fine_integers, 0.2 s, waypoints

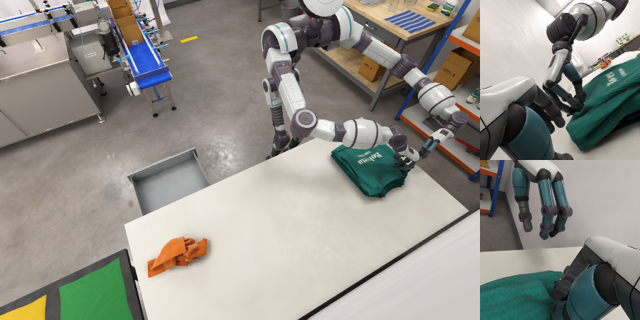R 830 147 886, 0 -1 -100, 71 70 0, 0, tips 21 42 153, 30 61 154, 7 64 155. L 833 299 897, 15 -57 -81, -21 78 -59, 44, tips 21 -26 153, 30 -90 155, 6 -90 155. Base. Camera 1195 -943 2094, -54 23 -81, 44 89 -5
83003,14738,88559,12082,28983,-91,0,2136,4198,15332,2993,6080,15436,709,6381,15483,83291,29878,89694,-3861,28867,-9357,4366,2117,-2617,15292,2971,-9003,15472,584,-9044,15464,0,0,0

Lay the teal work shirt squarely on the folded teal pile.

82838,14422,89743,12175,28849,356,31,2598,7919,13748,2801,3662,14230,693,5147,14835,83292,29884,89699,-3842,28895,-9337,4350,2134,-2617,15294,2967,-8982,15470,590,-8982,15459,10,-1,-1
